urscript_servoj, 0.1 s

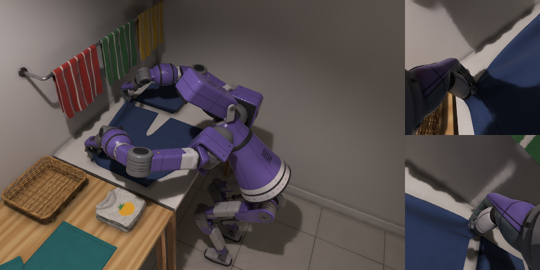R joints 131 26 -90 69 64 -66 50, 729 -111 889, 5 -1 -100, 100 -1 5, 0, tips 16 46 121, 18 60 125, 4 56 124, -12 53 122. L joints -23 128 49 94 77 -43 50, 645 280 857, 4 0 -100, -100 1 -4, 0, tips 17 -46 121, 20 -61 125, 5 -60 124, -12 -56 122. Torso joints 264. Base. Camera -218 1071 2032, 27 -67 -69, -91 -42 5
servoj([2.2924, 0.4481, -1.5656, 1.2084, 1.1151, -1.1569, 0.8642]) # right
rq_move(255) # right
set_thumb([0.016, 0.046, 0.121]) # right
set_index([0.018, 0.060, 0.125]) # right
set_middle([0.004, 0.056, 0.124]) # right
set_ring([-0.012, 0.053, 0.122]) # right
servoj([-0.4020, 2.2380, 0.8508, 1.6471, 1.3517, -0.7502, 0.8686]) # left
rq_move(255) # left
set_thumb([0.017, -0.046, 0.121]) # left
set_index([0.020, -0.061, 0.125]) # left
set_middle([0.005, -0.060, 0.124]) # left
set_ring([-0.012, -0.056, 0.122]) # left
set_torso([0.264])
set_base([0.000, 0.000, 0.0000])

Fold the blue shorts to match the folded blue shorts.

servoj([2.3281, 0.4798, -1.5710, 1.2828, 1.1213, -1.1847, 0.9016]) # right
set_thumb([0.019, 0.072, 0.107]) # right
set_index([0.019, 0.038, 0.116]) # right
set_middle([0.005, 0.048, 0.120]) # right
servoj([-0.3830, 2.2239, 0.8508, 1.6666, 1.3432, -0.7574, 0.8777]) # left
set_thumb([0.019, -0.070, 0.108]) # left
set_index([0.020, -0.039, 0.116]) # left
set_middle([0.004, -0.052, 0.121]) # left
set_base([0.000, 0.000, -0.0001])
